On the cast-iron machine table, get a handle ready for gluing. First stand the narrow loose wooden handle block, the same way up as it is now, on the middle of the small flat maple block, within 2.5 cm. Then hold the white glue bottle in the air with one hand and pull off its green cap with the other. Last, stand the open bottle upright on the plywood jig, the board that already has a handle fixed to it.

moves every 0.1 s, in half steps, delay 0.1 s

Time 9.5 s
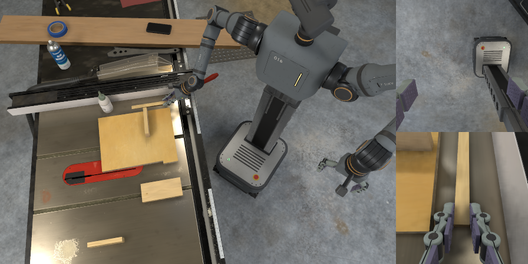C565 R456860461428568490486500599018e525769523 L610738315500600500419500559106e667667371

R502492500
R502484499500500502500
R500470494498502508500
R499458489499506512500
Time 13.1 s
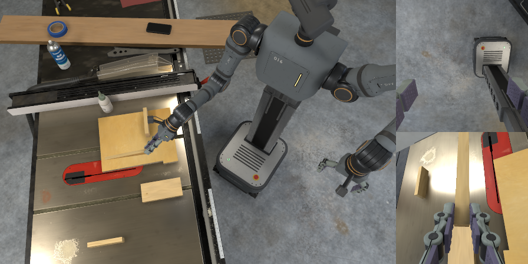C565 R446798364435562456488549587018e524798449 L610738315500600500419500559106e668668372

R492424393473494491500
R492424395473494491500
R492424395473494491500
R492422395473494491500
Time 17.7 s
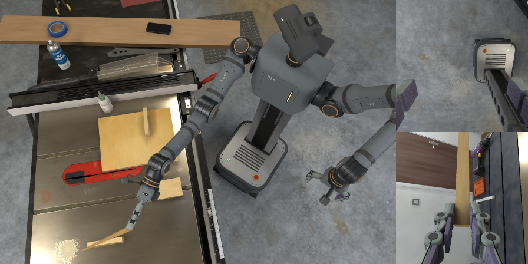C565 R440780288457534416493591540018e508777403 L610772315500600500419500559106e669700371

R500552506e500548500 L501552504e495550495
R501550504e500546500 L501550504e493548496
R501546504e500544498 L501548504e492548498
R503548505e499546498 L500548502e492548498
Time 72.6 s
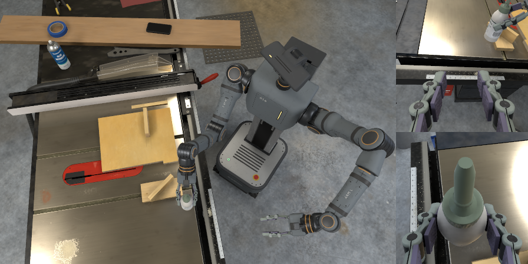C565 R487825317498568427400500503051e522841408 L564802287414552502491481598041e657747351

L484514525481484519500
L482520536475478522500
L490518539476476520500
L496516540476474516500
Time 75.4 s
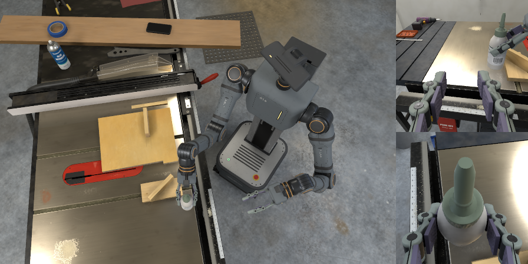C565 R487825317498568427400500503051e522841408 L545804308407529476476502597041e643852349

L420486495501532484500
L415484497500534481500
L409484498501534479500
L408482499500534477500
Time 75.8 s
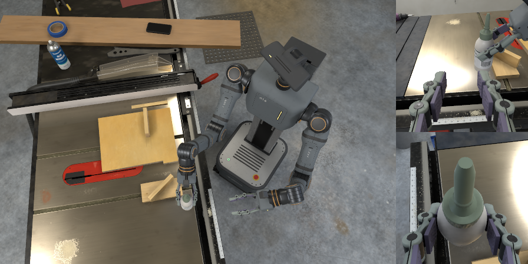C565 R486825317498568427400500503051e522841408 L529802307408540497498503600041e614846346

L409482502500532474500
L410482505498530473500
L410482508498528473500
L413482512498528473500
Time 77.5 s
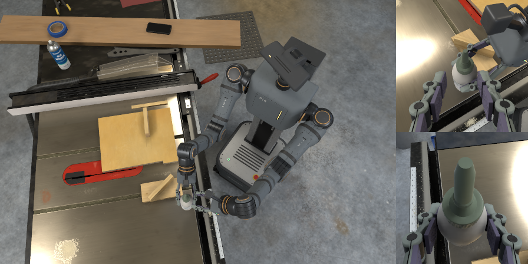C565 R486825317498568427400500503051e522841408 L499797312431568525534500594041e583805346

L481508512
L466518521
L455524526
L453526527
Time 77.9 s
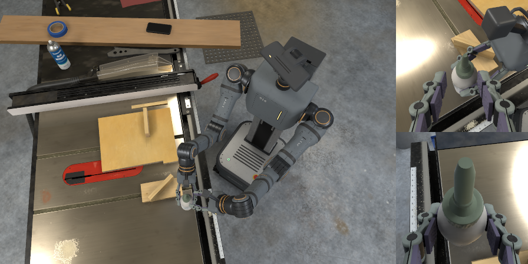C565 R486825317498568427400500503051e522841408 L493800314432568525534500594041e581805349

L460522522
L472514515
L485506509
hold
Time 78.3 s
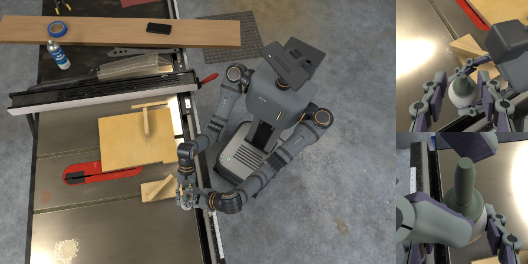C565 R486825317498568427400500503051e522841408 L487803317432569525534500594041e579804351

hold
L503498502500500500460
hold
hold
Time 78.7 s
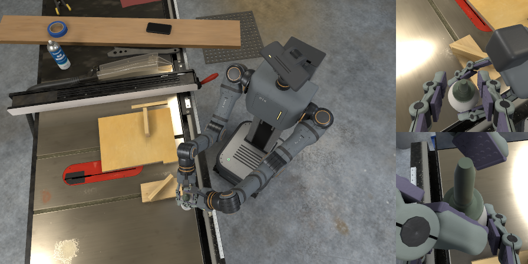C565 R486825317498568427400500503051e522841408 L487804317432569525534500594040e578804351

hold
hold
hold
hold
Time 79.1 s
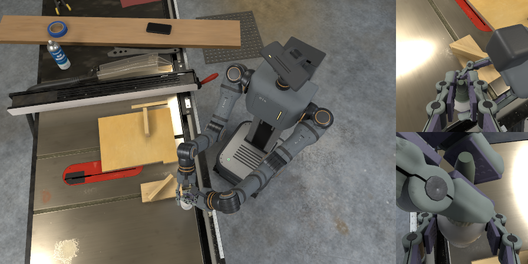C565 R486825317498568427400500503051e522841408 L487803317432568525534500594013e578804351

hold
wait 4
L505498503
hold
hold
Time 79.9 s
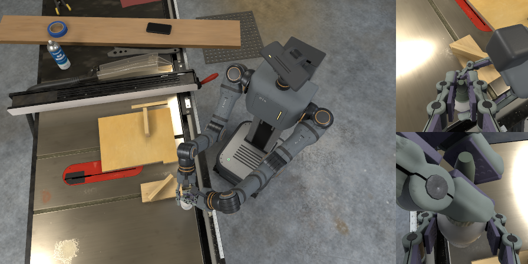C565 R486825317498568427400500503051e522841408 L487803317432568525534500594013e578804351

L505498503
L505494503
L505488503
L505478503
L505466503
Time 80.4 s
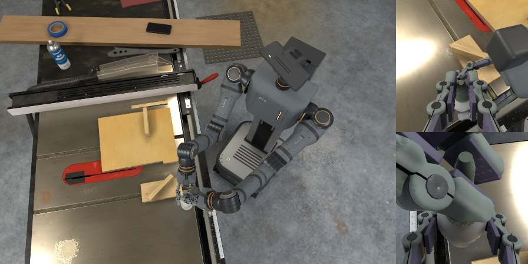C565 R486824317498568426400500503051e522841408 L487803317432569525534500594013e578803351

L505450503
L505436503
L505450503
L503460502
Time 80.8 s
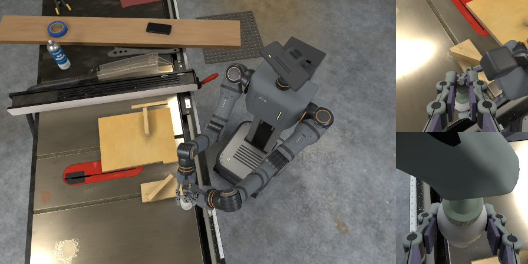C565 R486825317498568427400500503051e522841408 L487794317432569525534500594013e579795350

L503476502
hold
hold
hold
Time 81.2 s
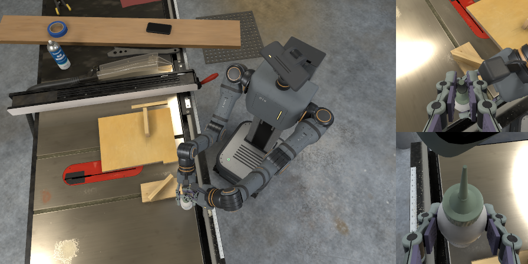C565 R486825317498568427400500503051e522841408 L487791317432569525534500594013e579791350

L519500500
R500496504 L536504492
R492494514 L553516479500496500500
R479490527500498500500 L559534466502492501500
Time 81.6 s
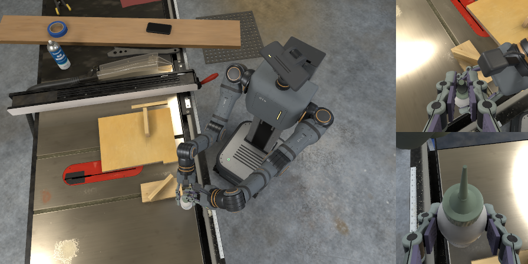C565 R485825318498568427400500503051e521841408 L493793314431568524533500595013e580797349

R455484550500496500500 L544562459502486501500
R433478569500494500500 L522588453500482500500
R417478587500492500500 L500606451500476500500
R410482595500492500500 L488614450500472500500
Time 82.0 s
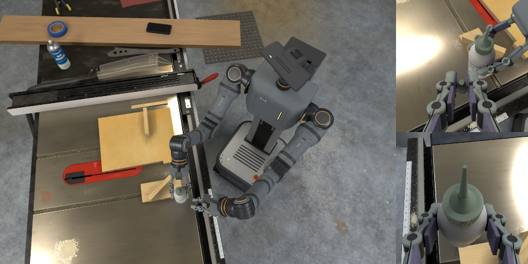C565 R476822328501568427400500499051e509841416 L497806306429568517523500597013e583812347

R408488598499492502500 L485618448500470500500
R409492597499494502500 L485618448498470499500
R409494597500494500500 L486618447498470499500
R409496597500494500500 L485618448498470499500
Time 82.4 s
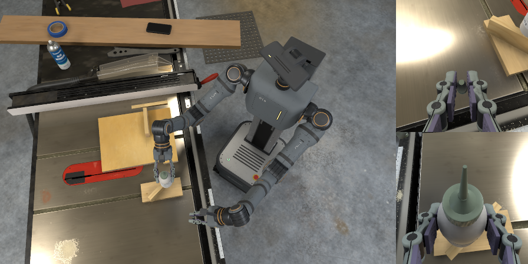C565 R456821348504568427400500494051e492839433 L493830296427568503503499600013e585822350

R409500597500492500500 L480618452499470502500
R413508594500492500500 L474614458499470502500
R417522592500494500500 L470604469497472501500
R420536591500496500500 L471588479498478499500
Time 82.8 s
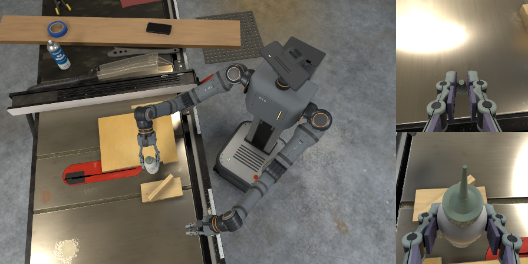C565 R440824364508567427401501490051e483834451 L488851288428568490486499599013e585827352

R425550590499496502500 L480566490498484499500
R427556587501496503500 L490544496
R436558580501496503500 L498524499499496502500
R445554569 L502514501
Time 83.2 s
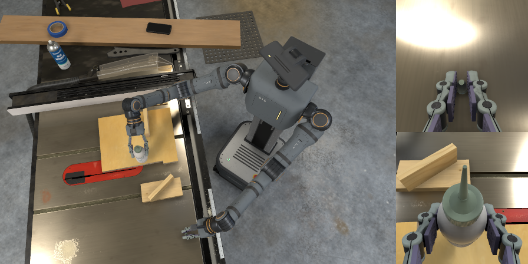C565 R428833378510567427401500487051e480831465 L485859287428568486481500598013e584826353

R463548548
R480538528 L505502503500500500537
R493526512
R500514504
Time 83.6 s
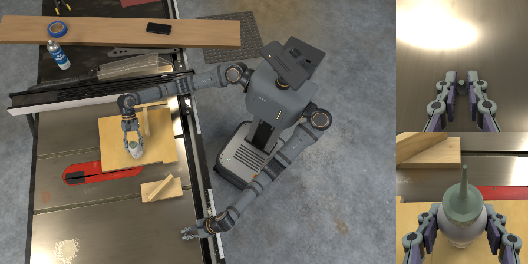C565 R422841385510567427401500487051e480831469 L485860287428568486481500598019e584826353

R503504502500498500500
R504500500500498500540 L503496502
R504502500501500498540
R504500500501500498540
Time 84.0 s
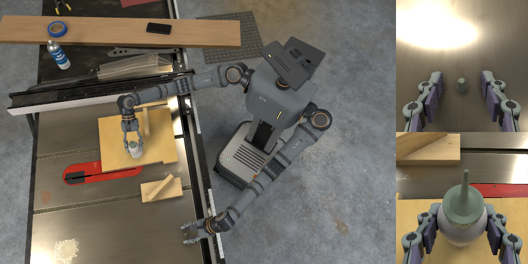C565 R422842385510567427401500486059e480831469 L485860287428568486481500598050e584826353

R504498500500500500536
hold
hold
hold
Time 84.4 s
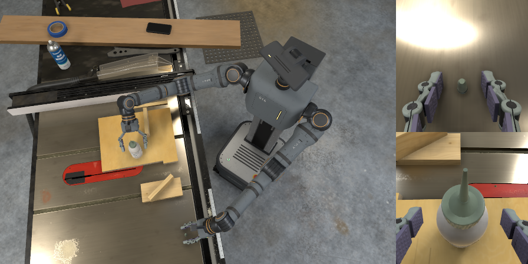C565 R422842385511567427401500486095e480831469 L485860287428568486481500598050e584826353

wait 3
R507496500
hold
R507496500
R504496500
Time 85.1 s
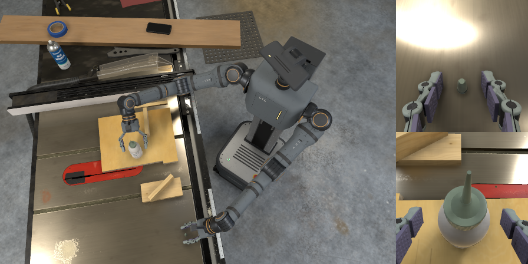C565 R423842384510567427401500486095e480831469 L485860287428568486481500598050e584826353

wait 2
R503488511 L516488505
R500474526 L529474506
R497452550 L552454511
R495436568 L569438515
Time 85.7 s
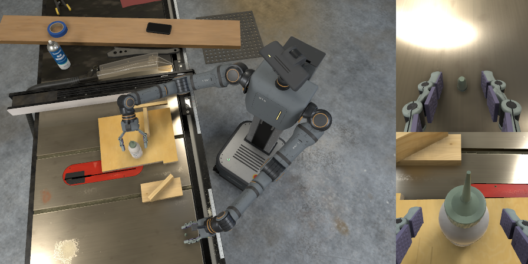C565 R422840387510567427401500486095e480829473 L488857287428568486481500598050e586831354

R494426578 L581428517
R494426578 L582428516
R494438562 L565440512
R498456546 L547458508
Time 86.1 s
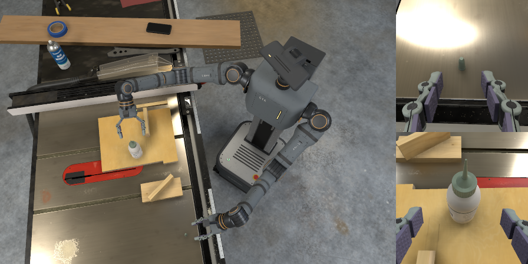C565 R420826402510567427401500486095e478820482 L502844291428568485481500598050e591840356

R500476523 L526478504
hold
hold
hold
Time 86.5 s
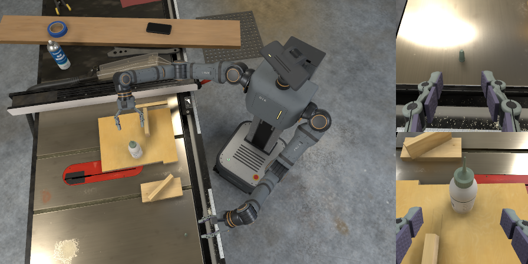C565 R420823404511567427401500486095e478819484 L505841291428568486481500598050e592840355

hold
hold
hold
L503498499
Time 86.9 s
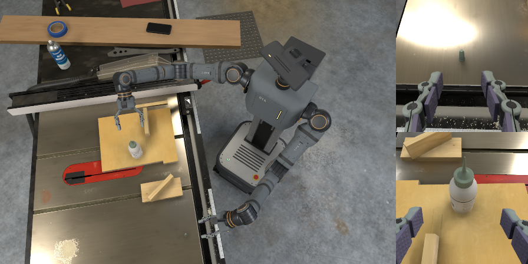C565 R420823404511567427401500486095e478819484 L505841291428568486481500598050e592840355

hold
hold
L503498499
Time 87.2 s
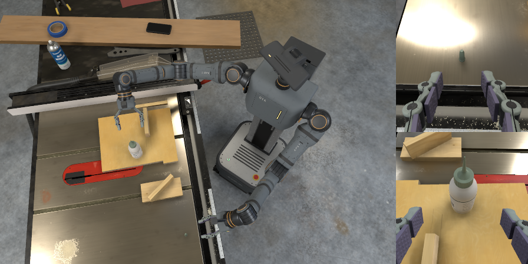C565 R420823404511567427401500486095e478819484 L505841291428568486481500598050e592840355

hold
hold
hold
hold
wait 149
done
